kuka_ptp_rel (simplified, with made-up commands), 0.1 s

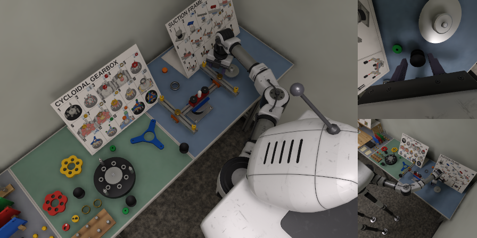R joints 78 89 -95 64 -83 89 -125, 681 -440 52, -4 12 -99, -93 -35 0, 54. Torso joints 681. Base. Camera 215 292 1227, 31 -33 -89, -70 -71 1

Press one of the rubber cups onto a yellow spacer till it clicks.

PTP_REL {A1 0.08, A2 -0.37, A3 -0.24, A4 0.07, A5 -0.22, A6 -0.38, A7 -0.01}
